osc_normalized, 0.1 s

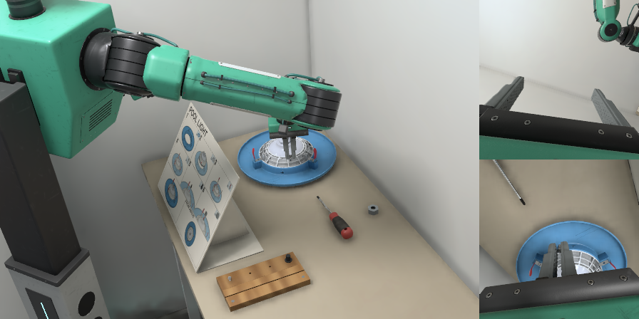R 506 -388 119, 0 -1 -100, -48 88 -1, 7. L 412 -59 407, 57 -78 26, 14 -23 -96, 110. Base. Camera -864 -1083 1202, 69 44 -58, 47 -88 -10

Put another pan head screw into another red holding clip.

[0.148, 0.079, 0.013, -0.005, -0.007, -0.029, 0.99, 0.000, 0.000, 0.000, 0.000, 0.000, 0.000, -1.00, 0.000, 0.000, 0.000]
